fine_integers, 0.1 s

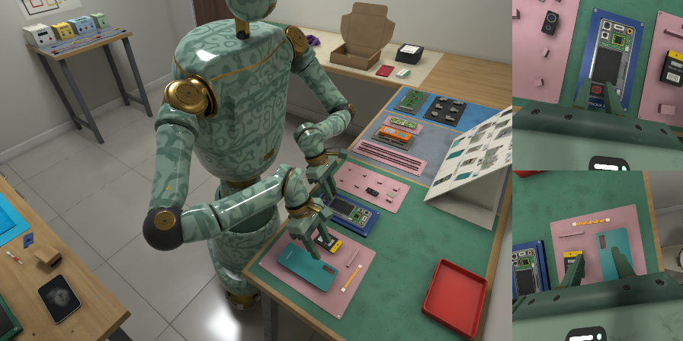R 472 -211 79, 50 2 -87, 4 -100 0, 50. L 392 18 34, 50 0 -87, 0 -100 0, 24. Base. Camera 629 -642 752, -48 57 -67, 79 61 -4
47164,-21138,7867,-30236,-525,-8067,5035,39175,1811,3402,30317,-3,8087,2401,0,0,0

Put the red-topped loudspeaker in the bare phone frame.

47149,-21120,7885,-30236,-527,-8069,5035,39163,1778,2908,30295,-4,8072,2086,0,8,4
